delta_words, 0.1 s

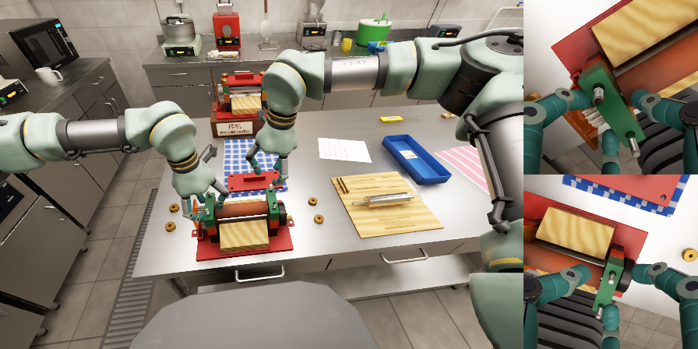R 23 379 389, -11 99 2, 99 11 -10, 45, tips 0 -30 146, 27 15 147, -27 15 147. L -142 442 326, 10 99 1, 99 -10 12, 44, tips 0 30 147, 26 -15 147, -26 -15 146. Base. Head -7 45. Camera 571, 0 71 71, 100 0 0

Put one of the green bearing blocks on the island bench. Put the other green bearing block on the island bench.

R right 12 down 15 near 34 tipnear 1 ccw 10 open 1t500500500i500501500m499501500 L open 1t500500500i500500500m500500500 B500500500
